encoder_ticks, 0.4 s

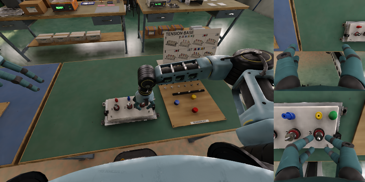R joints 90 35 -102 119 -96 79 -6, 370 -77 79, -1 0 -100, 1 -100 0, 27, tips 19 -22 131, 19 22 131, -19 21 131, -19 -22 131. L joints 107 79 -77 112 -75 116 -53, 378 362 310, 0 0 -100, 0 -100 0, 112, tips 19 66 131, 19 -66 131, -19 -66 131, -19 66 131. Torso joints 685. Base. Camera 125 -8 567, 57 -8 -82, -13 -99 0
3075,2450,883,3400,960,2948,1975,27,19,-22,131,19,22,131,-19,21,131,-19,-22,131,3262,2952,1173,3325,1195,3365,1441,112,19,66,131,19,-66,131,-19,-66,131,-19,66,131,685,0,0,2048

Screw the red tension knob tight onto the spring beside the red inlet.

3131,2502,938,3443,1038,3006,1956,36,19,-26,131,19,26,131,-19,26,131,-19,-26,131,3262,2952,1173,3326,1196,3365,1442,112,19,66,131,19,-66,131,-19,-66,131,-19,66,131,685,0,0,2048
